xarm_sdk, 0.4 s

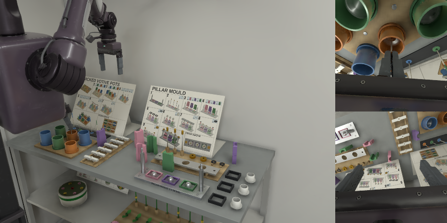R 472 85 421, 0 0 -100, 0 100 0, 110. L 398 384 89, 26 -17 -95, 55 83 0, 2. Base. Camera -325 -970 729, 69 63 -37, 67 -75 -3
right.set_servo_cartesian([471.5, 85.1, 421.0, -179.8, -0.1, -180.0])
right.set_gripper_position(850)
left.set_servo_cartesian([398.4, 384.4, 88.7, 180.0, 17.9, 146.5])
left.set_gripper_position(14)
base.move(0.0, 0.0, 0.0)

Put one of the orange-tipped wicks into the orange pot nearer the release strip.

right.set_servo_cartesian([471.8, 85.2, 420.9, -179.8, -0.1, -180.0])
left.set_servo_cartesian([398.2, 384.0, 86.8, 180.0, 18.0, 146.5])
left.set_gripper_position(0)
base.move(0.1, -0.1, 0.0)
